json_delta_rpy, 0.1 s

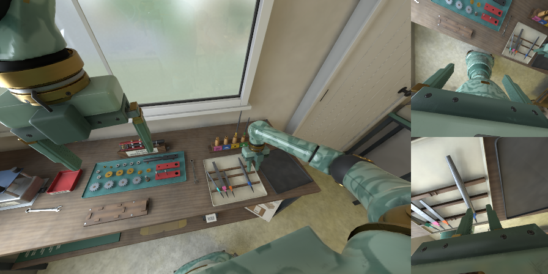R 412 -350 761, -28 2 -96, -13 -99 1, 30. L 339 86 1156, 1 -1 -100, 0 -100 1, 110. Base. Camera 152 -25 1350, 65 -21 -73, -30 -95 0

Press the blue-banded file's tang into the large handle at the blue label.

{"right": {"position": {"x": -6.0, "y": 6.7, "z": -1.9}, "rotation": {"roll": 0.2, "pitch": 3.3, "yaw": 0.0}}}
